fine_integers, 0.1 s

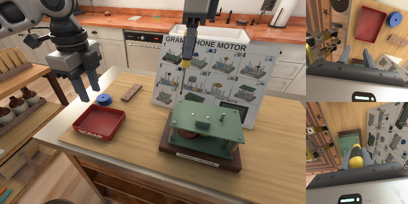R 508 55 311, 0 0 -100, 99 11 0, 29. L 361 284 223, 0 0 -100, 100 2 0, 38. Base. Head 18 41. Camera 120 26 456, 72 24 -66, 31 -95 0
50793,5537,31066,-20983,-23359,-58,2886,36051,28394,22327,21984,22373,-15,3841,0,0,0,3175,7153

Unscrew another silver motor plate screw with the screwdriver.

50824,5442,30266,-22467,-21938,-60,1892,36044,28405,22322,21982,22374,-18,3841,2,2,3,3178,7149
